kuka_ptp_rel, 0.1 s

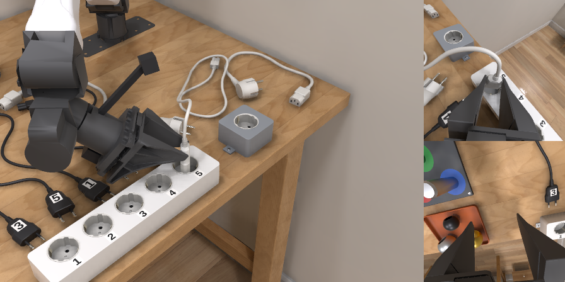R joints 1 27 72 83 90 3, 399 -294 119, -3 0 -100, 3 100 0, 75. L joints 45 49 68 62 143 -91, 504 85 75, 56 56 -61, 70 -72 -2, 28. Camera 928 -301 585, -51 55 -66, 73 69 1

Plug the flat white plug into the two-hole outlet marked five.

L: PTP_REL {A1 -0.10, A2 0.00, A3 1.10, A4 -1.52, A5 -0.46, A6 0.00}
L: GRIP(17.4)
